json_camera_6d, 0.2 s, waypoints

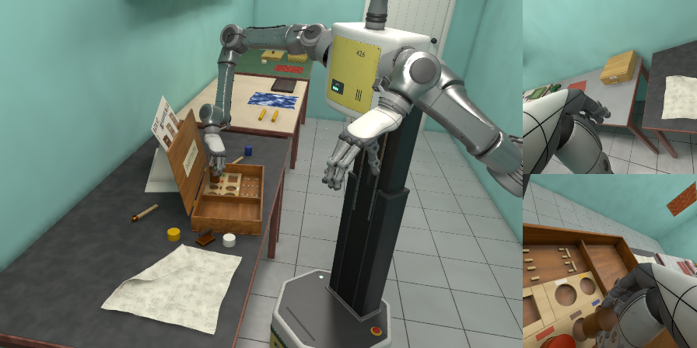R -190 -13 1677, -22 90 38, 45 44 -78, 30, tips 15 27 134, 26 72 136, 7 73 135, -11 47 60. L 190 -1 860, -6 88 46, 86 -19 47, 104, tips 9 10 133, 25 -112 135, 7 -113 135, -11 -113 131. Base. Camera 868, 6 -89 -46
{"right": {"position": [-0.190, -0.013, 1.677], "rotation": [0.865, 0.004, 0.501, 0.449, 0.441, -0.777], "gripper": 0.030, "thumb": [0.015, 0.027, 0.134], "index": [0.026, 0.072, 0.136], "middle": [0.007, 0.073, 0.135], "ring": [-0.011, 0.047, 0.060]}, "left": {"position": [0.190, -0.001, 0.860], "rotation": [-0.509, -0.424, 0.749, 0.859, -0.193, 0.475], "gripper": 0.104, "thumb": [0.009, 0.010, 0.133], "index": [0.025, -0.112, 0.135], "middle": [0.007, -0.113, 0.135], "ring": [-0.011, -0.113, 0.131]}, "base": [0.000, 0.000, 0.000]}

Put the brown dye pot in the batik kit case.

{"right": {"position": [-0.192, 0.005, 1.687], "rotation": [0.864, 0.010, 0.503, 0.448, 0.441, -0.778], "gripper": 0.015, "thumb": [0.015, 0.044, 0.130], "index": [0.025, 0.063, 0.133], "middle": [0.006, 0.067, 0.132], "ring": [-0.011, 0.047, 0.060]}, "left": {"position": [0.191, -0.002, 0.860], "rotation": [-0.509, -0.424, 0.749, 0.859, -0.191, 0.476], "gripper": 0.104, "thumb": [0.009, 0.010, 0.133], "index": [0.025, -0.112, 0.135], "middle": [0.007, -0.113, 0.135], "ring": [-0.011, -0.113, 0.131]}, "base": [0.000, 0.000, 0.001]}
